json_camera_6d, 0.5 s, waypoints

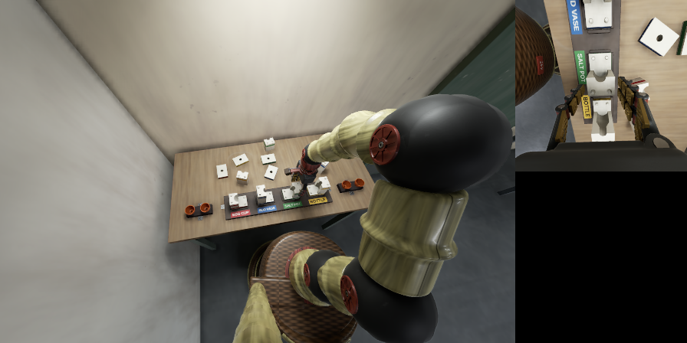R 203 73 853, 0 49 87, -17 -86 48, 71. Camera 1723, 0 -49 -87
{"arm": {"position": [0.203, 0.073, 0.853], "rotation": [-0.986, 0.147, -0.082, -0.168, -0.859, 0.484], "gripper": 0.071}}

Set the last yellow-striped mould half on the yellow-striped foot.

{"arm": {"position": [0.149, 0.033, 0.813], "rotation": [-0.923, 0.336, -0.187, -0.385, -0.806, 0.450], "gripper": 0.071}}
